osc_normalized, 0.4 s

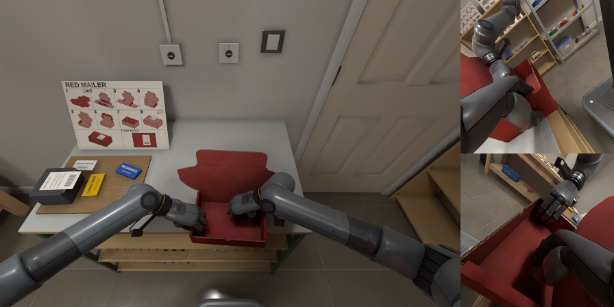R 414 -40 818, 0 -1 -100, 7 100 -1, 11, tips 17 33 123, 25 60 123, 6 60 123, -14 62 121. L 372 122 833, -2 -14 -99, 7 99 -14, 4, tips 16 -38 122, 25 -59 123, 6 -60 123, -14 -60 120. Base. Head 0 50. Camera 125 0 1517, 65 0 -76, 0 -100 0

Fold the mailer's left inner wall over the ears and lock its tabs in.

[0.000, 0.000, 0.000, 0.000, 0.000, 0.000, 1.00, 0.000, 0.000, 0.000, 0.000, 0.000, 0.000, 0.000, 0.000, 0.000, 0.000, 0.000, 0.000, 0.001, 0.006, 0.011, -0.094, -0.001, -0.001, 1.00, 0.001, -0.009, -0.001, -0.001, 0.015, -0.004, 0.000, 0.017, -0.003, 0.000, 0.004, 0.000, 0.000, 0.000, 0.000, 0.000, 0.000]
